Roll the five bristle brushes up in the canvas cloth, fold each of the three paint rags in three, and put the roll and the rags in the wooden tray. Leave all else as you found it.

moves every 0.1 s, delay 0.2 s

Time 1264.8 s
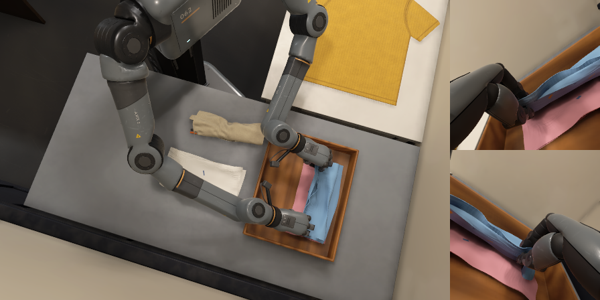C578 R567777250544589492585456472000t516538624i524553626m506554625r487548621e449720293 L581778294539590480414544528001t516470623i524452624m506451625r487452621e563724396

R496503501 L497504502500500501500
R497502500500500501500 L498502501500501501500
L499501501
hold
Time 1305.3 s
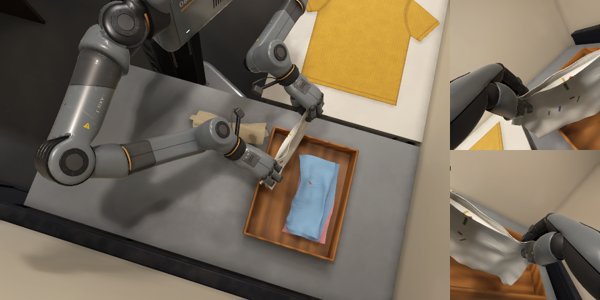C578 R533738287532594487578466448000t515553620i525565625m506573623r486564620e424659278 L562738327525594476422534552000t516460624i524443624m506445626r487450621e562722434

hold
Rr500499500
hold
hold
hold
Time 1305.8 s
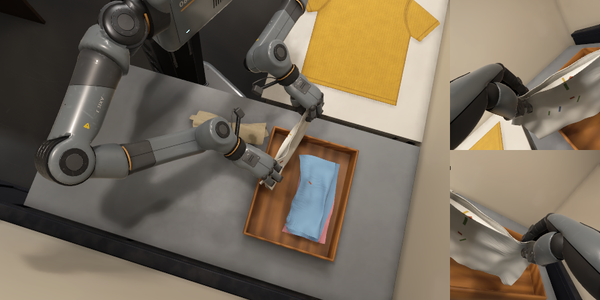C578 R533738287532594487578466448000t515553620i525565625m506573623r486564620e424659278 L562738327525594476422534552000t516460624i524443624m506445626r487450621e562722434

R504500495500499500500r500501500 L502500496500499499500
R509500489499498499500 L506500491499498499500
R516500480499496498500 L511500484499496498500
R521500473499495497500r500499500 L514500478499495498500
R524500468499494497500 L517500474498494497500
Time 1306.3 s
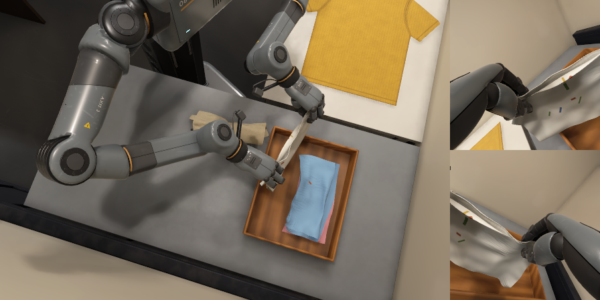C578 R535738285533593486579465449000t515553620i525565625m506573623r486564620e425659277 L563738325526593476421535550000t516460624i524443624m506445626r487450621e562722432

R526500467498493497500e513506497 L517500474498494497500e501497474
R526499467498493496500r500501500e515508497 L517499474498494496500e502495473
R527499468498494496500e514514498 L518499475498494496500e500495474
R527500470498495496500 L520499476497494496500e500495477
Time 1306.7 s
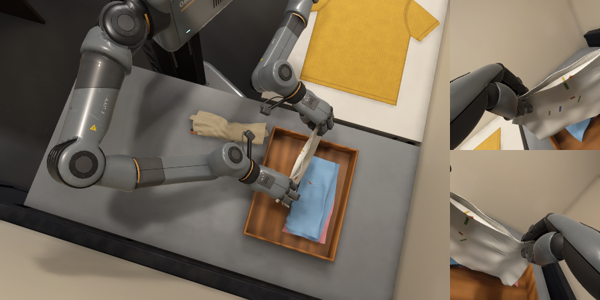C578 R545738274537592488581461456000t515553620i525565625m506573623r486563620e430662276 L569738316531592476419539544000t516460624i524443624m506445626r487450621e562722421

R528500473498495496500r500499500 L522499477497495496500
R529500476498496495500 L525499480498497495500
R530500478498497494500 L527499482498498495500
R530501480498498495500r500501500 L527499483497497495500
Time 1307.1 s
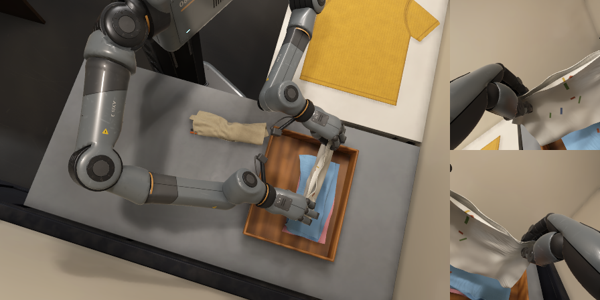C578 R557738261543589489582456465000t515553620i525565625m506573623r486564620e436670276 L578738305538589476418545535000t516460624i524443624m506445626r487450621e562719410

R530501480498498495500 L527499483497497494500
R530501481497498494500 L527499484498498494500e506489486
R528503482498499494500r500499500 L527500485498498495500e507489487
R526503485498499495500 L527500488498499495500
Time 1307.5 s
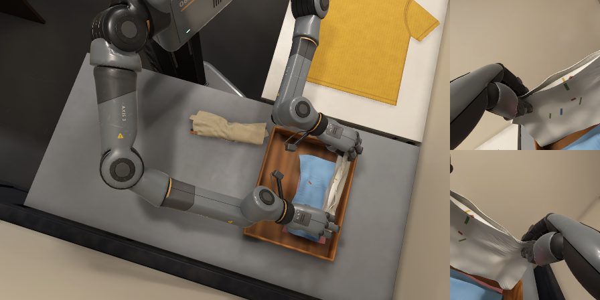C578 R573737250552585489580448471000t515553620i525565625m506573623r486564620e445688280 L591737295547585476420553529000t516460624i524443624m506445626r487450621e563716404

R526502489498500495500 L527501490498500495500
R525501491498501496500r500501500 L526501492498500496500
R525501493498500496500 L525501494498500496500
R523501493498500496500 L524501495498500496500
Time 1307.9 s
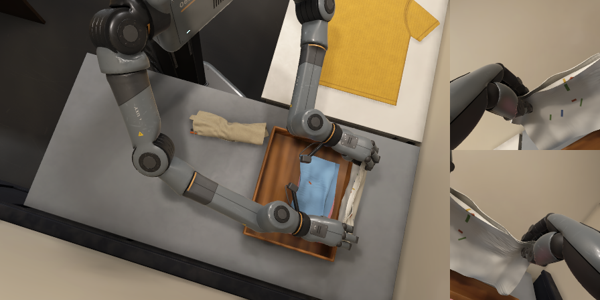C578 R585738244558580488576441474000t515553620i525565625m506573623r486563620e459704291 L603737289554580474424559527000t516460624i524443624m506445626r487450621e566712399

R521502494498501496500r500499500 L523502495499500496500
R516501496499501497500 L518501496499500497500
R511501498499500498500 L511501498499500498500
Rr500501500 L505500500
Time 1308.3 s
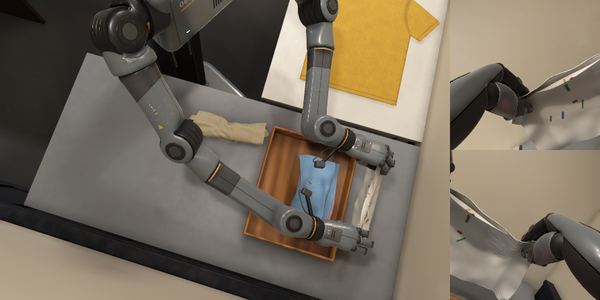C578 R596739240563576486572436475000t515553620i525565625m506573623r486564620e476706300 L613738286558577473427564525000t516460624i524443624m506445626r487450621e567709396

hold
R499499499
Rr500499500
L500500500
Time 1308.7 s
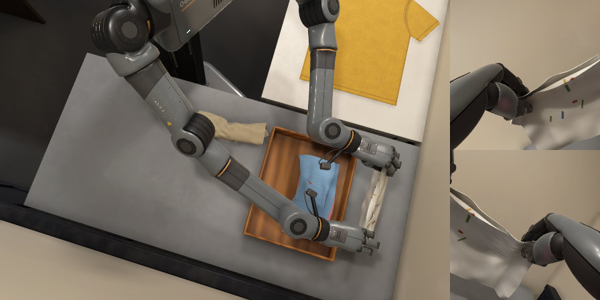C578 R599739240564575485571434476000t515553620i525565625m506573623r486564620e482705302 L617738286560575472428565524000t516460624i524443624m506445626r487450621e567708395

hold
Rr500501500
hold
hold
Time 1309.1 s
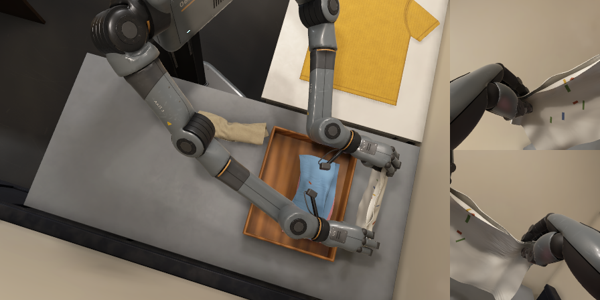C578 R599739240564575485571434476000t515553620i525565625m506573623r486563620e482704302 L617738285560575472428565524000t516460624i524443624m506445626r487450621e567708395

Rr500499500
hold
hold
Rr500501500
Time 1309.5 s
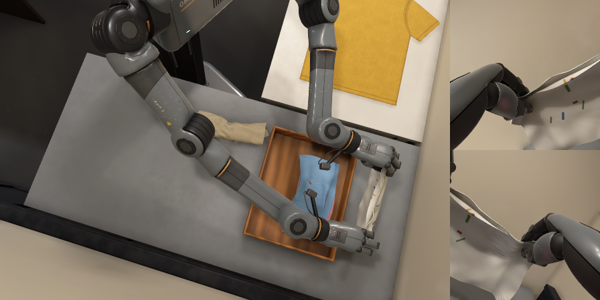C578 R599739240564575485571434476000t515553620i525565625m506573623r486564620e482704302 L616738285560575472429565525000t516460624i524443624m506445626r487450621e567708395

hold
hold
Rr500499500
hold
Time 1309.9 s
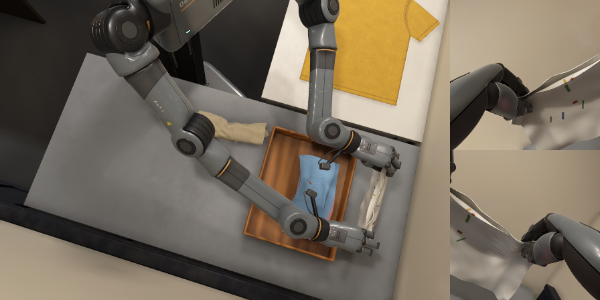C578 R599739240564575485571434476000t515553620i525565625m506573623r486564620e482704302 L616738285560575472429565525000t516460624i524443624m506445626r487450621e567708395

hold
Rr500501500
hold
hold
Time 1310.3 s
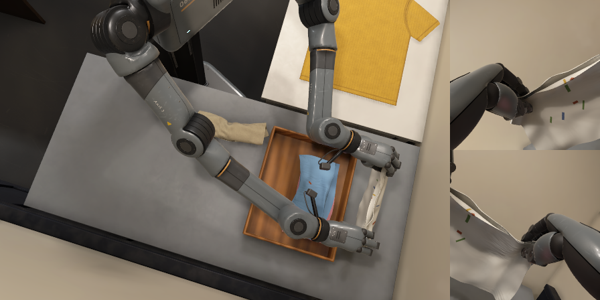C578 R599739240564575485571434476000t515553620i525565625m506573623r486563620e482704302 L616738285560575472429565525000t516460624i524443624m506445626r487450621e567708395

Rr500499500
hold
hold
Rr500501500
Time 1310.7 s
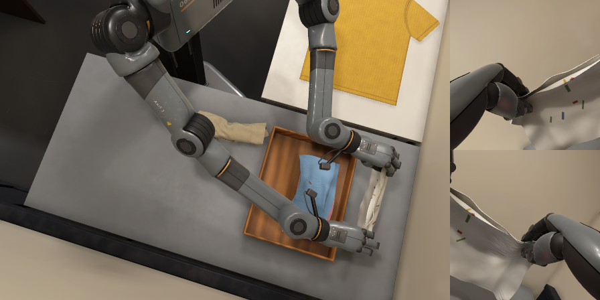C578 R599739240564575485571434476000t515553620i525565625m506573623r486564621e482704302 L616738285560575472429565525000t516460624i524443624m506445626r487450621e567708395

hold
hold
Rr500499500
hold
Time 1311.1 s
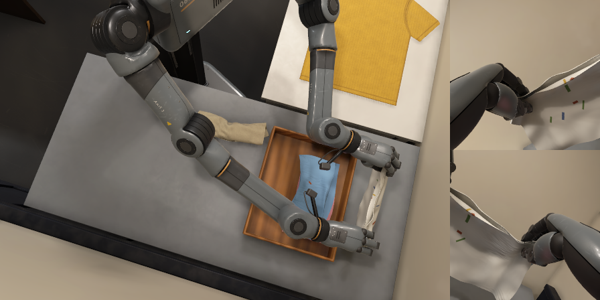C578 R599739240564575485571434476000t515553620i525565625m506573623r486564621e482704302 L616738285560575472429565525000t516460624i524443624m506445626r487450621e567708395

R500502500 L500502501
R500508500r500501500e501508501 L500509501e502507501
R500516500e500518500 L500517501e502516501
R500522500e500522500 L501521500e501521500
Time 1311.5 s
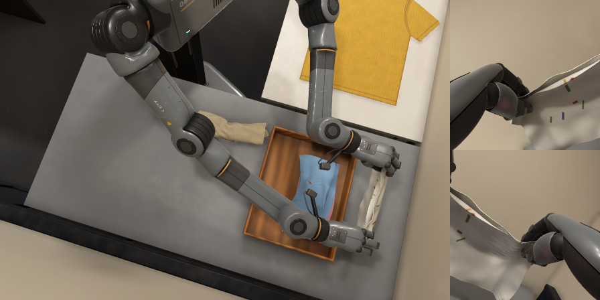C578 R599739240564575485571434476000t515553620i525565625m506573623r486563621e482704302 L616738286560575472429566525000t516460624i524443624m506445626r487450621e567708395

R500521499r500499500e501521500 L501521499e500521500
R500517499e499519499 L500517500e501518501
R500509500e499511499 L499508501e501511501
R499501500r500501500e500502500
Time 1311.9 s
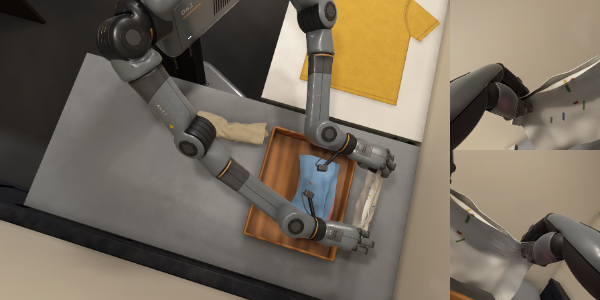C578 R599748240564575485571434476000t515553620i525565625m506573623r486564621e482713303 L617747285560575472428565525000t516460624i524443624m506445626r487450621e567716395

hold
hold
Rr500499500
hold
